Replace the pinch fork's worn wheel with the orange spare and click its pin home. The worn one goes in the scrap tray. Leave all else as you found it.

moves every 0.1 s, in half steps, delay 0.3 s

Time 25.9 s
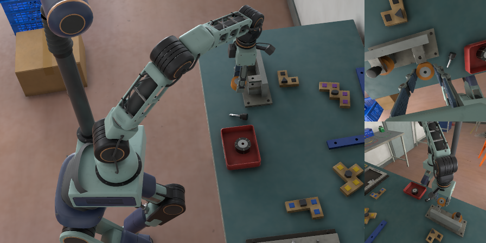C552 R518887586489599498510499401051e471790525

R510500502
R508502501
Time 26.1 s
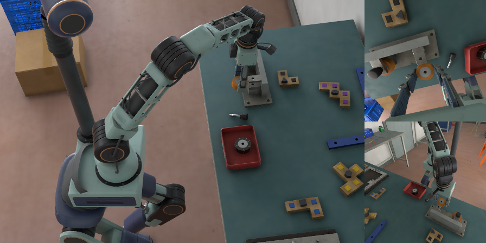C552 R520886586488599499510500401051e472790525

R506502500
R506502500
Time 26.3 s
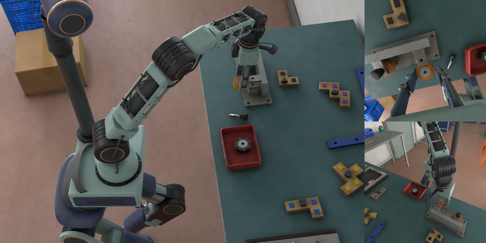C552 R521886587488599499510501401051e473791525

R508502501
R508502501
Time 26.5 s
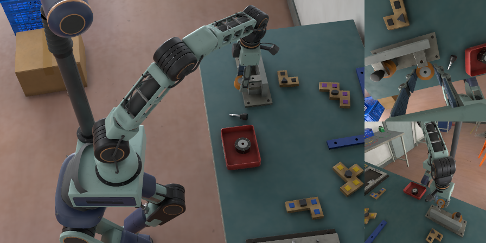C552 R521887587488599499510501401051e473792525

R508502501
R508500501
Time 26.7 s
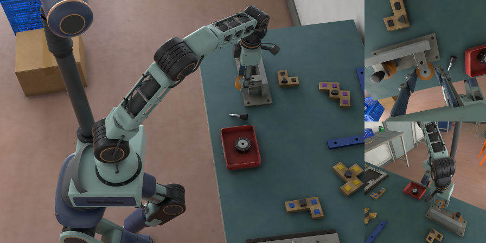C552 R522887587488599499510501401051e474792525

R508500501
hold
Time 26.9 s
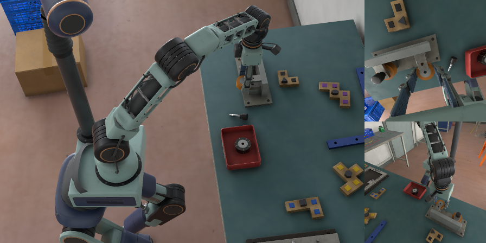C552 R523887587488599499511501401051e474792526

hold
hold
